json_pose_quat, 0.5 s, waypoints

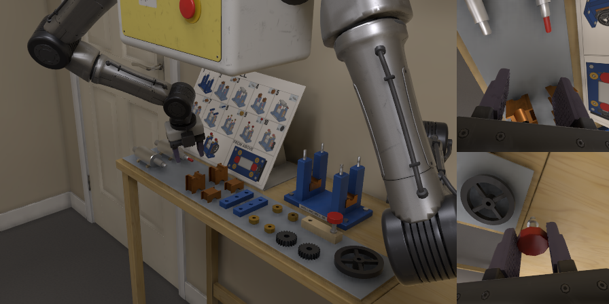R 273 -261 138, 0 1 -100, 50 -87 0, 34. L 236 380 88, 26 17 -95, 88 -44 17, 55. Base. Camera -568 -680 668, 61 68 -40, 75 -67 1
{"right": {"position": [0.273, -0.261, 0.138], "rotation": [0.003, -0.967, -0.257, -0.002], "gripper": 0.034}, "left": {"position": [0.236, 0.380, 0.088], "rotation": [0.001, -0.833, -0.531, -0.159], "gripper": 0.055}, "base": [0.000, 0.000, 0.000]}

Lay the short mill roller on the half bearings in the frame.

{"right": {"position": [0.273, -0.261, 0.139], "gripper": 0.000}, "left": {"position": [0.209, 0.546, 0.069], "rotation": [0.000, -0.711, -0.703, 0.000]}}
